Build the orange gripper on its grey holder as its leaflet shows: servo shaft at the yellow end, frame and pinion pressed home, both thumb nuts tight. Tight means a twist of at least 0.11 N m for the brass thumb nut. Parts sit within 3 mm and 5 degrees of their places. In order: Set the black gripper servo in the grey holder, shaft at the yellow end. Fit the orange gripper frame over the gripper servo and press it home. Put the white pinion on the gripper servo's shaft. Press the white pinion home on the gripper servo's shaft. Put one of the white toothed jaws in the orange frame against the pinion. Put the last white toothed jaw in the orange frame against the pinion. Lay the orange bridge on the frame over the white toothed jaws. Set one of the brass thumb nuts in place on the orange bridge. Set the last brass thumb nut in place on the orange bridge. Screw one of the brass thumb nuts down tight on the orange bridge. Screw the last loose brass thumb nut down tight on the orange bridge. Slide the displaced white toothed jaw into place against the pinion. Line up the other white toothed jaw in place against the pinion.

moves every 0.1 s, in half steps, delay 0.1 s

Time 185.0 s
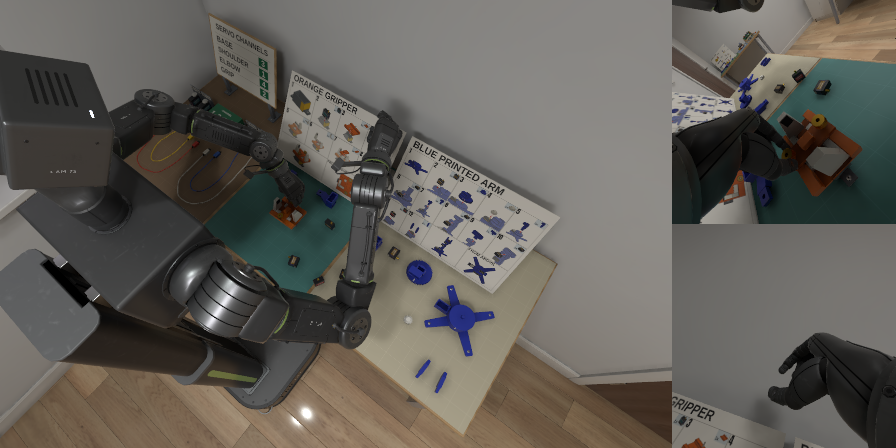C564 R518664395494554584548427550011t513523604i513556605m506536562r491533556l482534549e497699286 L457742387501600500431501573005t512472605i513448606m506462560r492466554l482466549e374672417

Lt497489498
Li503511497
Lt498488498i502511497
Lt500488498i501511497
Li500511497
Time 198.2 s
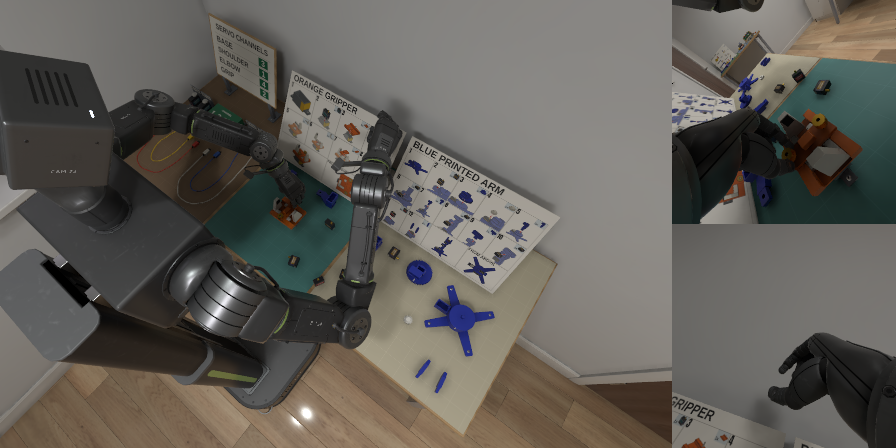C564 R518664395494554584548427550011t513523604i513556605m506536562r491533556l482534549e497699286 L457742387501600500431501573002t507471605i519450606m505463562r491465556l482466550e374672417

Lt501489498i500511497
Lt496500500i503500500
Lt495502500i505497500
Lt497504500i503496500
Lt502506500i498494500
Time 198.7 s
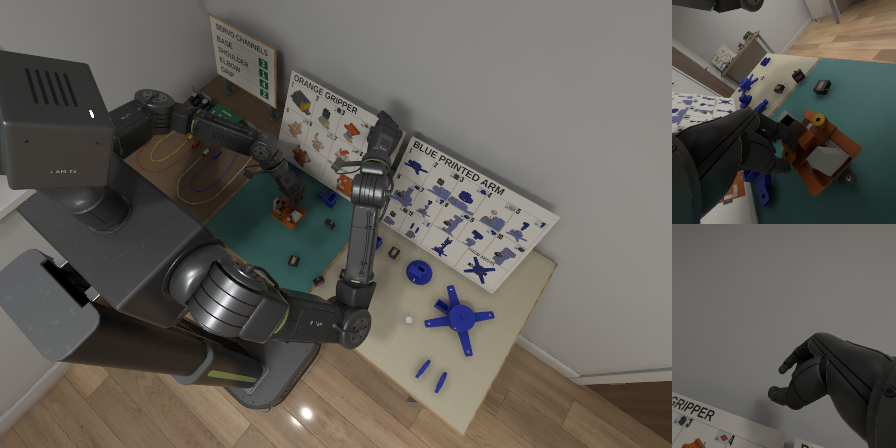C564 R518664395494554584548427550011t513523604i513556605m506536562r491533556l482534549e497699286 L457742387501600500431501573001t501470605i525451606m505463562r491465556l482466550e374672417

Lt508507500i492493500
Lt512506500i488494500
Lt510502500i490498500
Lt506497499i495504499
Lt502491498i499510498
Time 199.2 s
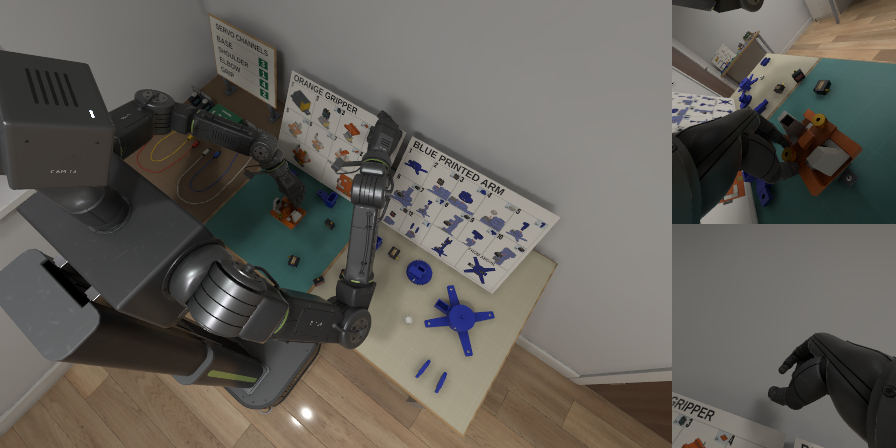C564 R518664395494554584548427550011t513523604i513556605m506536562r491533556l482534549e497699286 L457742387501600500431501573011t512477605i513443606m505463562r491465556l482466550e374672417

Lt501488498i501512498
Lt498491498
Li502509498
Lt498491498
Li503510497
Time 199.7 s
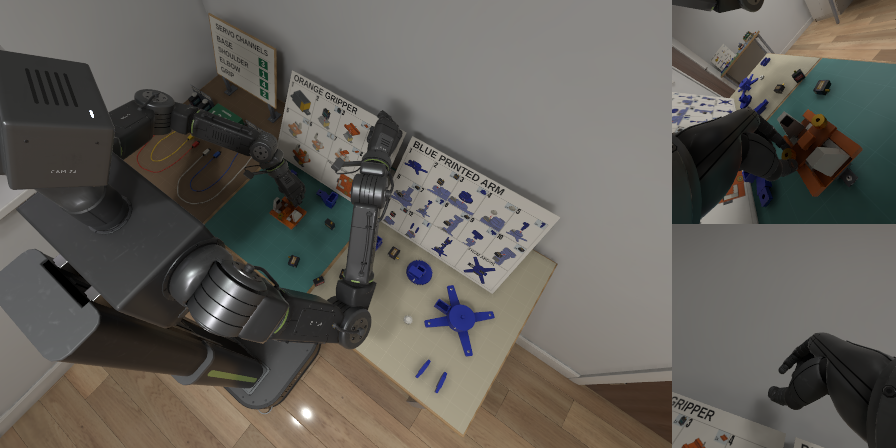C564 R518664395494554584548427550011t513523604i513556605m506536562r491533556l482534549e497699286 L457742387501600500431501573004t512472605i513448606m505463562r491465556l482466550e374672417

Lt498490498i504510497
Lt497489497i504510497
Lt498488498i503511497
Lt499488498
Li500511497
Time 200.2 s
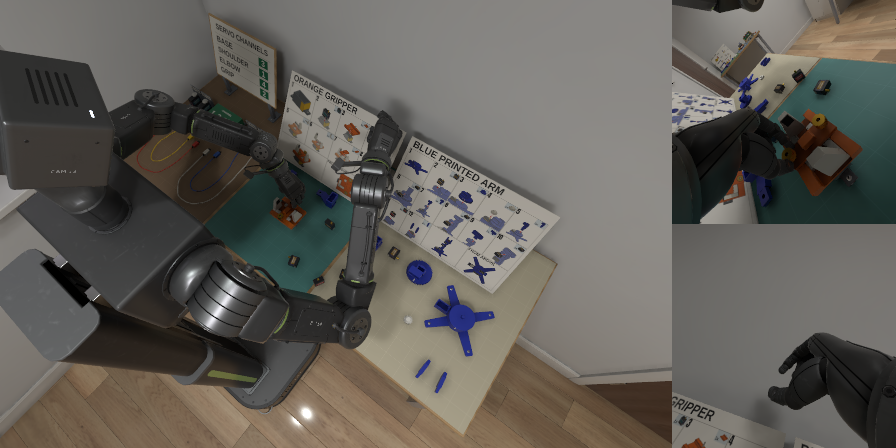C564 R518664395494554584548427550011t513523604i513556605m506536562r491533556l482534549e497699286 L457742387501600500431501573001t506470605i520450606m505463562r491465556l482466550e374672417

Lt497498500i503501500
Lt495501500i505498500
Lt495503500
Lt499504500i500495500
Lt506506500i494494500
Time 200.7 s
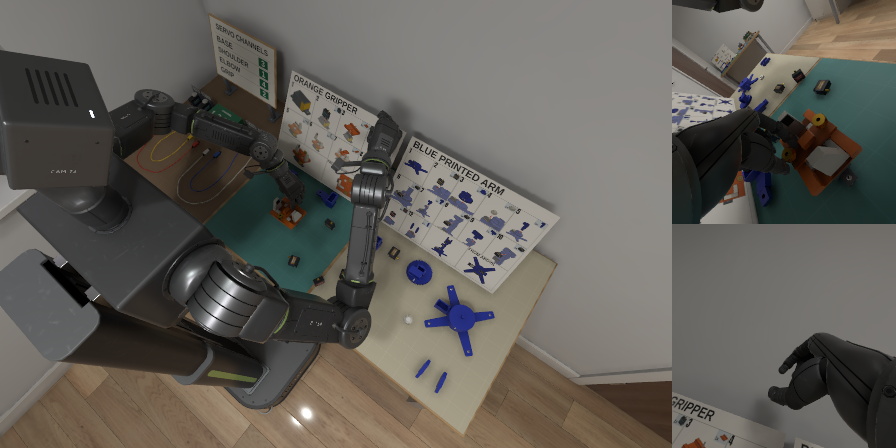C564 R518664395494554584548427550011t513523604i513556605m506536562r491533556l482534549e497699286 L457742387501600500431501573002t499471605i525450606m505463562r491465556l482466550e374672417

Lt512507500i489494500
Lt512505499i489496500
Lt508500499i493501500
Lt504493499i498507499
Lt502489498i501512498
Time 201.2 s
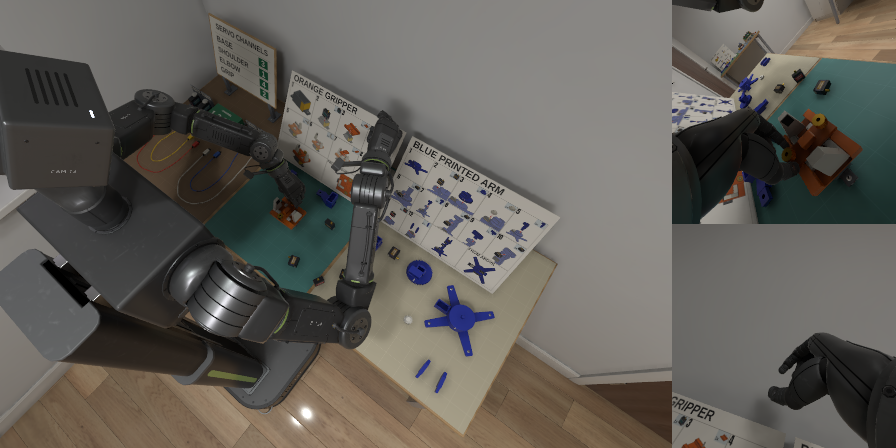C564 R518664395494554584548427550011t513523604i513556605m506536562r491533556l482534549e497699286 L457742387501600500431501573010t513476604i513444606m505463562r491465556l482466550e374672417

Lt499490498i502511498
Lt498492498
Lt498491498
Lt497491498i502509497
Lt497490498i503510497
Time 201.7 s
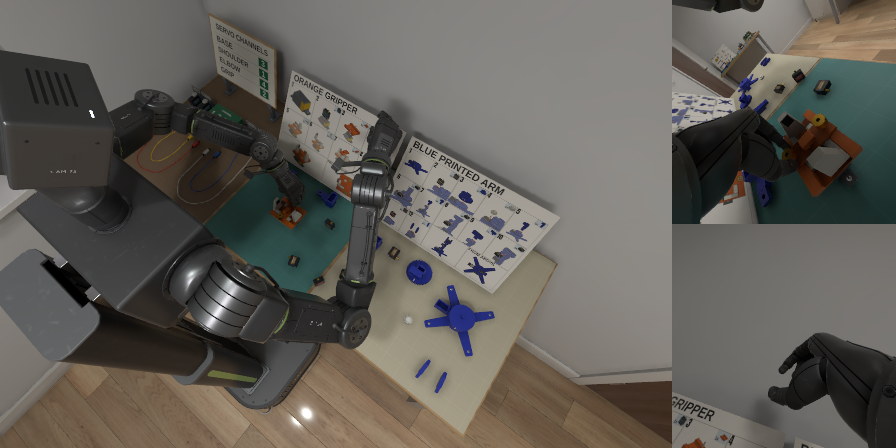C564 R518664395494554584548427550011t513523604i513556605m506536562r491533556l482534549e497699286 L457742387501600500431501573004t512472605i514448606m505463562r491465556l482466550e374672417

Lt497489498i504510497
Li504510497
Lt499488498i502511497
hold
Lt497498500i502502500
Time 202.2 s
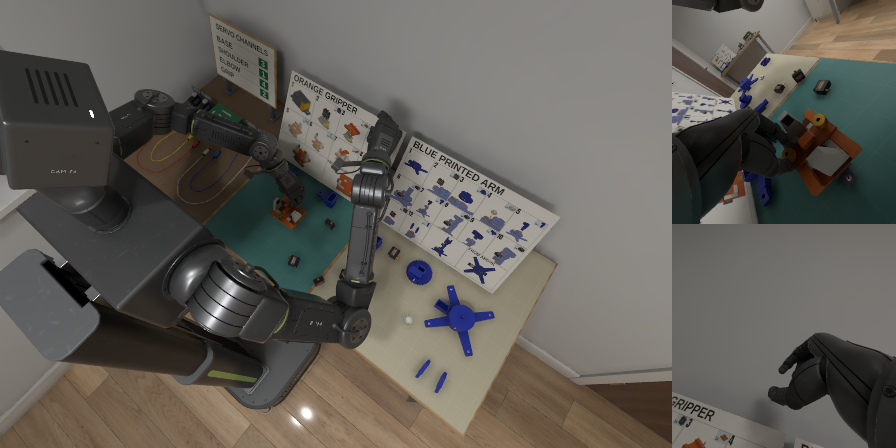C564 R518664396494554584548427550011t513523604i513556605m506536562r491533556l482534549e497699286 L457742387501600500431501573000t505470605i521451606m505463562r491465556l482466550e374672417

Lt496500500i504500500
Lt495502500i505498500
Lt497503500i502497500
Lt504506500i497494500
Lt510507500i491494500
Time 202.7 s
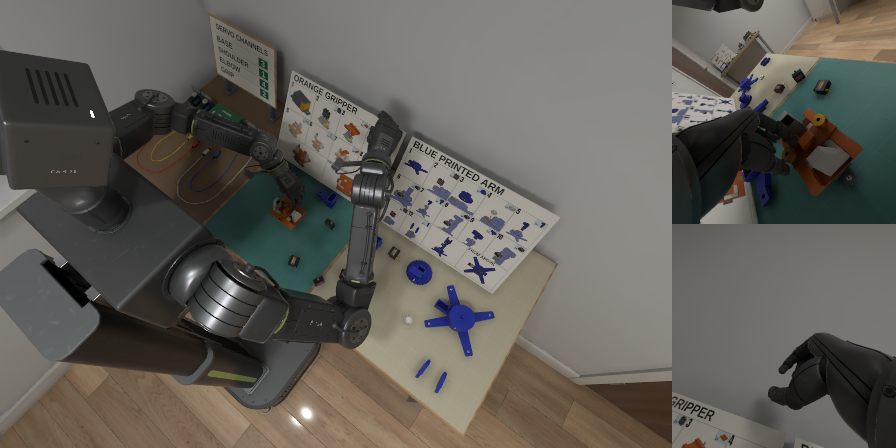C564 R518664395494554584548427550011t513523604i513556605m506536562r491533556l482534549e497699286 L457742387501600500431501573003t500472605i525449606m505463562r491465556l482466550e374672417

Lt513506500i488495500
Lt509502499i491499500
Lt505496499i496505499
Lt502490498i500510498
Lt501488498i501512498
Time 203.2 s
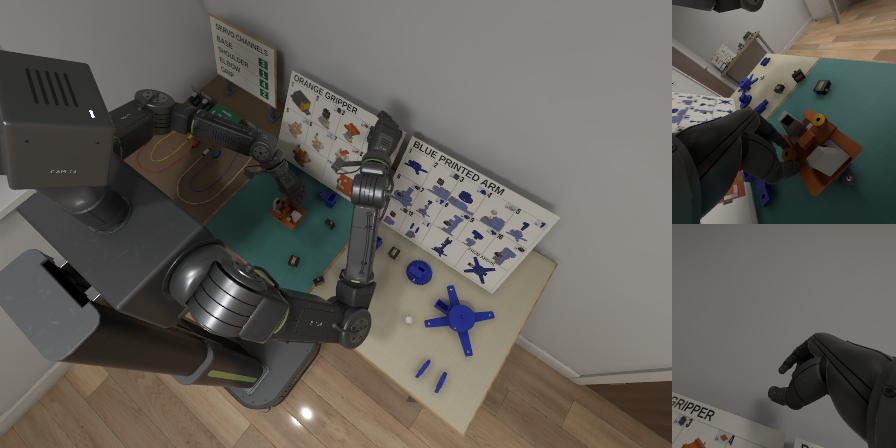C564 R518664395494554584548427550011t513523604i513556605m506536562r491533556l482534549e497699286 L457742387501600500431501573008t513475604i513446606m505463562r491465556l482466550e374672417

Lt498491498
Li502509498
Lt497491498i503509497
Li504510497
Lt497489498
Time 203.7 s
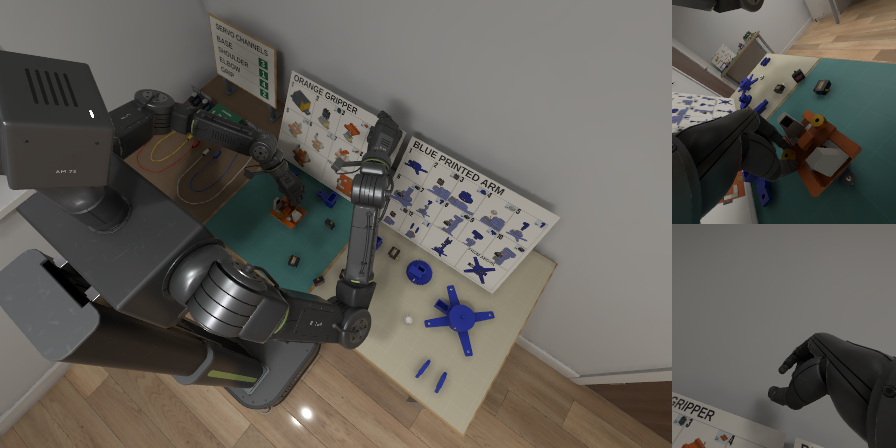C564 R518664395494554584548427550011t513523604i513556605m506536562r491533556l482534549e497699286 L457742387501600500431501573004t511473605i515449606m505463562r491465556l482466550e374672417

Li503510497
Lt498488498i502510497
Li501511497
Lt500489498i500510497
Lt496499500i503500500
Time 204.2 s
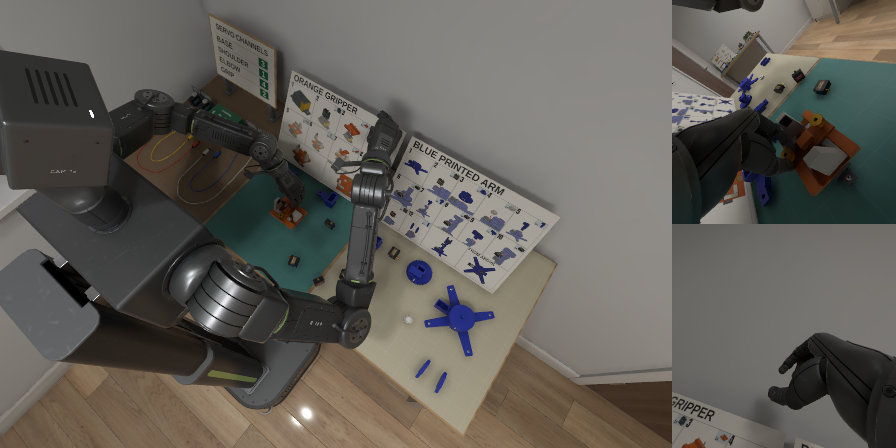C564 R518664396494554584548427550011t513523604i513556605m506536562r491533556l482534549e497699286 L457742387501600500431501573000t505470605i521452606m505463562r491465556l482466550e374672417

Lt494502500i505497500
Li504496500
Lt501505499i500494500
Lt508506500i493493500
Lt512507500i488494500
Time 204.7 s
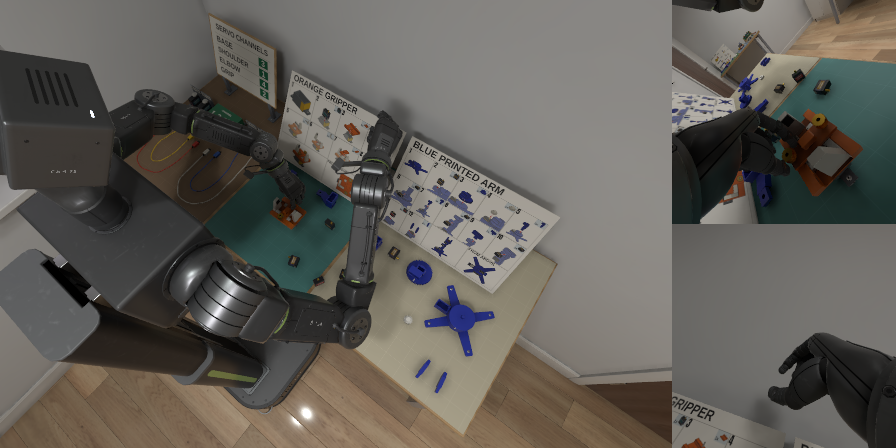C564 R518664395494554584548427550011t513523604i513556605m506536562r491533556l482534549e497699286 L457742387501600500431501573004t501472605i524448606m505463562r491465556l482466550e374672417

Lt511504500i489498500
Lt507498499i494503500
L498500499t503492498i499508499
Lt501488498i501512498
Lt499490498i502510498
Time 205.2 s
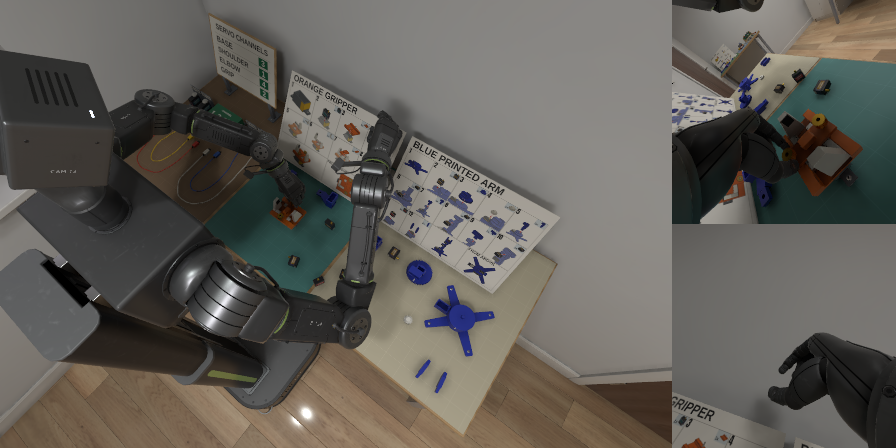C564 R518664395494554584548427550011t513523604i513556605m506536562r491533556l482534549e497699286 L457742387501600500431501573006t513473604i513447606m505463562r491465556l482466550e374672417

Lt498492498
Lt498491498
Lt498491498i503510497
Lt497490498
Li504511497
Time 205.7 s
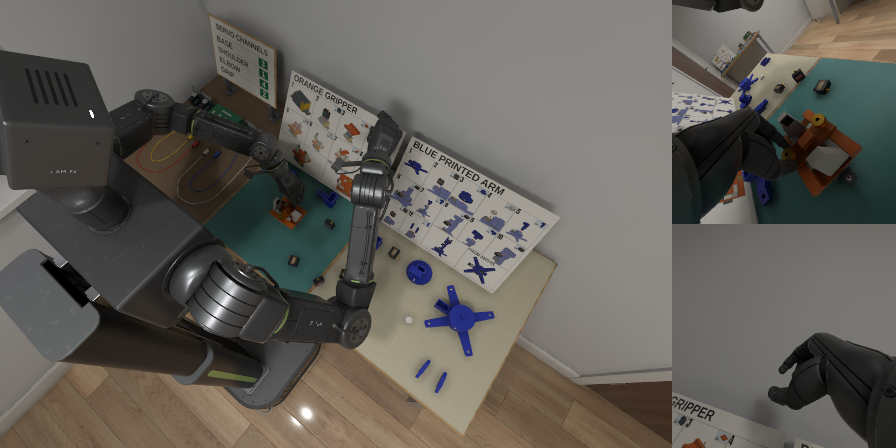C564 R518664395494554584548427550011t513523604i513556605m506536562r491533556l482534549e497699286 L457742387501600500431501573004t511472605i515448606m505463562r491465556l482466550e374672417

Lt498489498
Lt499489498i502511497
Lt500489498i500511497
Lt497498500i503501500
Lt496501500i504498500
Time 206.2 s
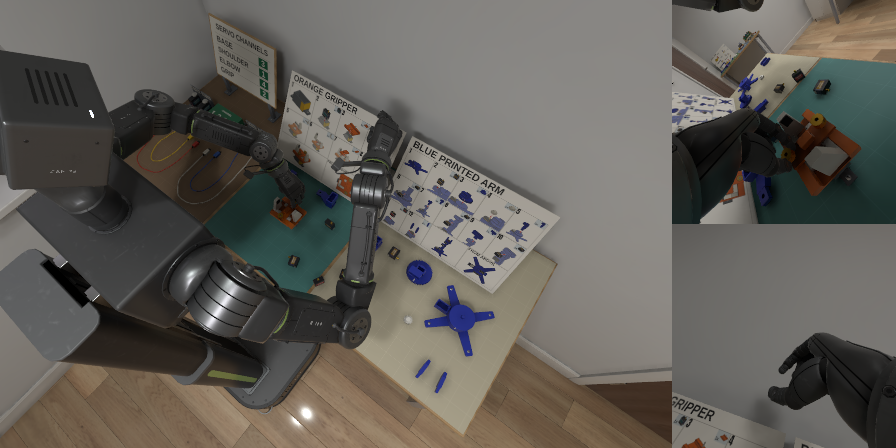C564 R518664395494554584548427550011t513523604i513556605m506536562r491533556l482534549e497699286 L457742387501600500431501573000t504469605i521452606m505463562r491465556l482466550e374672417

Lt496502500i505497500
Lt498504500i501496500
Lt504506500i495494500
Lt511507500i490494500
Lt513505500i489495500
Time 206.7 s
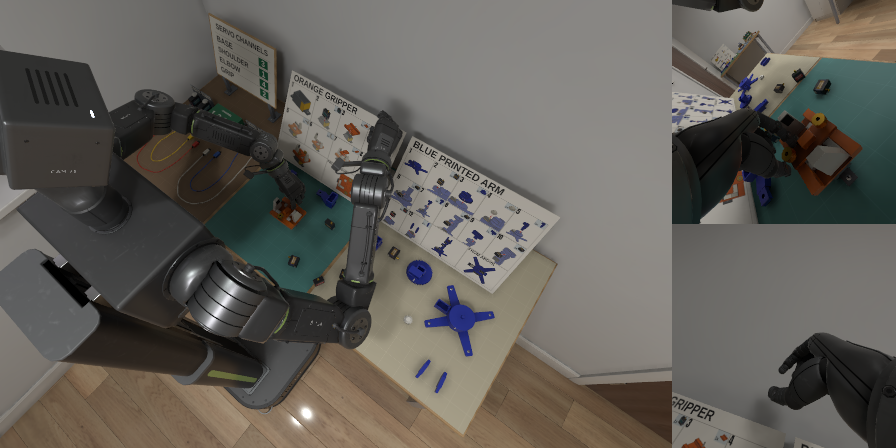C564 R518664395494554584548427550011t513523604i513556605m506536562r491533556l482534549e497699286 L457742387501600500431501573007t503474605i522446606m505463562r491465556l482466550e374672417

Lt509501500i492500500
Lt504494499i497506499
Lt501489498i500511498
Lt500489498i501511498
Lt498491498i501510498
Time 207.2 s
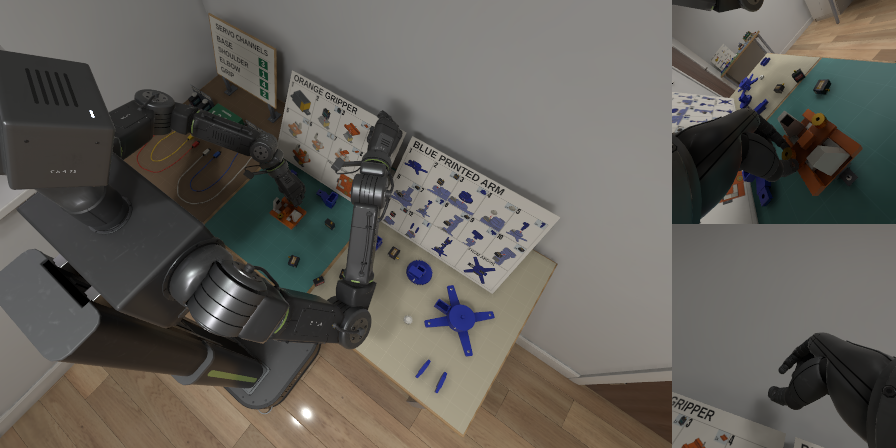C564 R518664395494554584548427550011t513523604i513556605m506536562r491533556l482534549e497699286 L457742387501600500431501573005t513473605i513448606m505463562r491465556l482466550e374672417

Li502509498
Lt498491497i503510497
Lt498490497i504510497
Lt497490498i504510497
Lt497489498i503511497
Lt498488498i502511497
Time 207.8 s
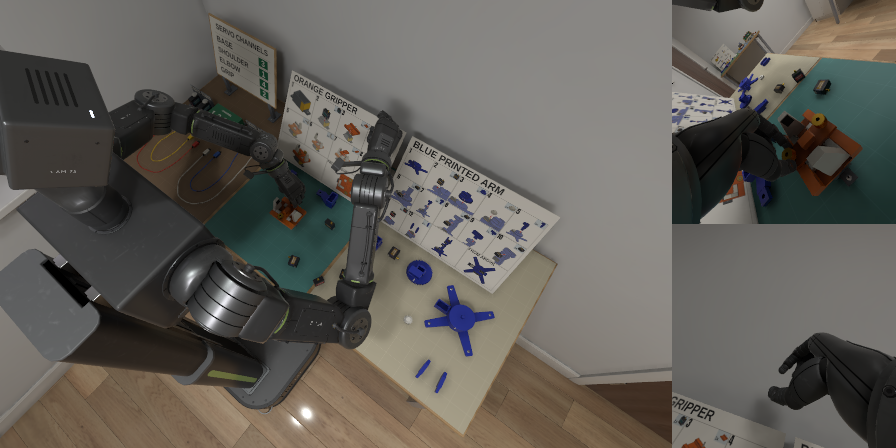C564 R518664395494554584548427550011t513523604i513556605m506536562r491533556l482534549e497699286 L457742387501600500431501573003t508472605i518449606m505463562r491465556l482466550e374672417

hold
Li500510497
Lt496500500i503500500
Lt495502500i505498500
Lt497504500i503496500
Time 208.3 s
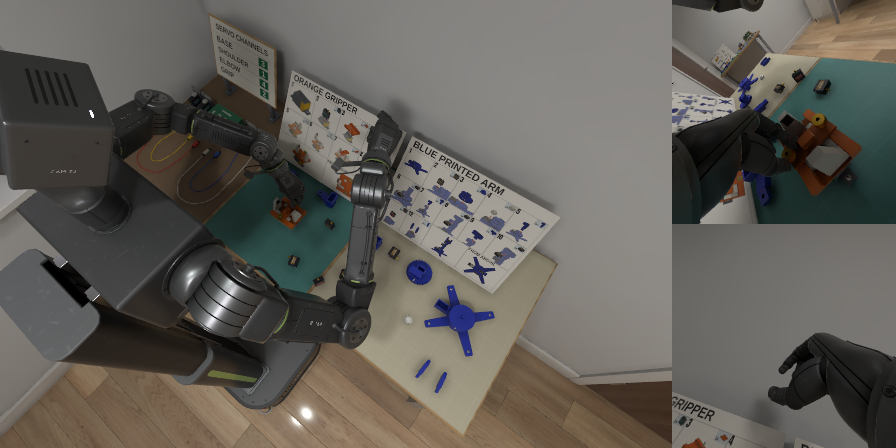C564 R518664395494554584548427550011t513523604i513556605m506536562r491533556l482534549e497699286 L457742387501600500431501573000t503469605i523452606m505463562r491465556l482466550e374672417

Lt502506500i498494500
Lt509507500i492493500
Lt512506500i488494500
Lt510502500i490498500
Lt506497499i495504499
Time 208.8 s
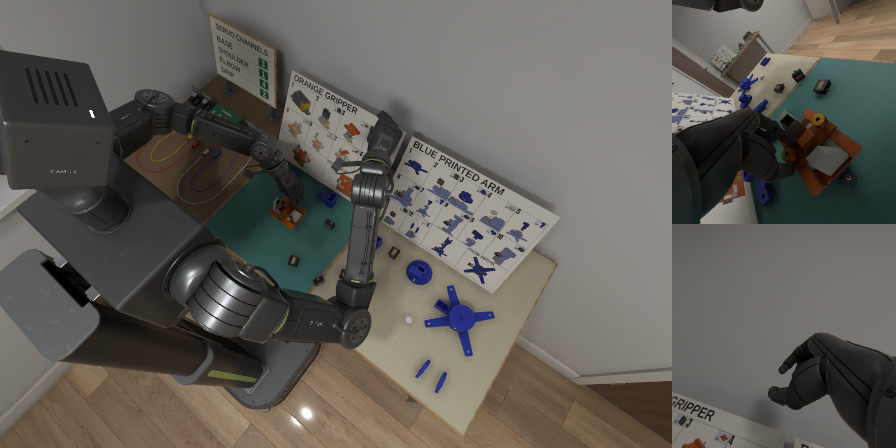C564 R518664395494554584548427550011t513523604i513556605m506536562r491533556l482534549e497699286 L457742387501600500431501573010t508476605i518444606m505463562r491465556l482466550e374672417

Lt502491499i499510499
Lt501488498i501512498
Lt498491498i501510498
Li502509498
Lt498491498
